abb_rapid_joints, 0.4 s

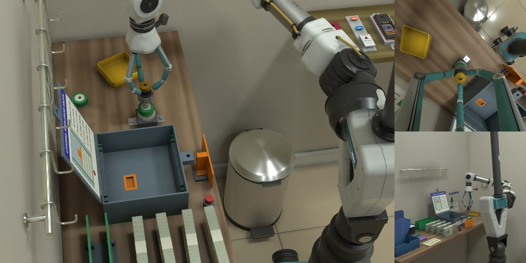R joints 114 60 -91 91 -82 104 100, 544 -314 140, 0 0 -100, -37 93 0, 36, tips 0 -25 200, 21 12 199, -22 12 200. Torso joints 254. Base. Camera 495 790 1276, -5 -64 -77, -100 4 4
MoveAbsJ [114.4,60.1,-90.9,91.3,-81.6,103.9,100.2], vmax, fine, tool0;
g_MoveTo 36.0;
Set_thumb [0.0,-24.6,199.6];
Set_index [20.8,11.6,199.1];
Set_middle [-21.6,12.1,199.8];
Set_torso [254.2];
Set_base [0.0,0.0,0.0];

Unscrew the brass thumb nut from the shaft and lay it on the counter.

MoveAbsJ [117.7,60.1,-94.5,91.1,-79.9,103.0,156.4], vmax, fine, tool0;
g_MoveTo 31.9;
Set_thumb [0.0,-21.5,199.6];
Set_index [18.8,10.6,200.1];
Set_middle [-18.6,10.1,199.8];
Set_torso [249.5];
Set_base [0.0,-0.1,0.0];
